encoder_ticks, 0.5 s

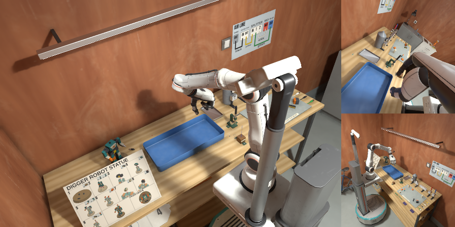R joints -9 6 110 -63 93 92, 529 -58 288, 3 2 -100, -14 -99 -2, 28, tips 21 32 176, 22 101 178, 9 62 106, -14 57 94, -30 55 85. Torso joints 557. Base. Camera -339 650 1251, 66 -37 -65, -58 -81 -12
1945,2119,3294,1330,3103,3096,28,21,32,176,22,101,178,9,62,106,-14,57,94,-30,55,85,557,0,0,2048

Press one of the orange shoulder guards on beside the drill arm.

2155,2168,3270,1333,3175,3164,28,22,32,176,21,101,178,9,62,105,-14,57,94,-30,56,84,557,0,0,2048
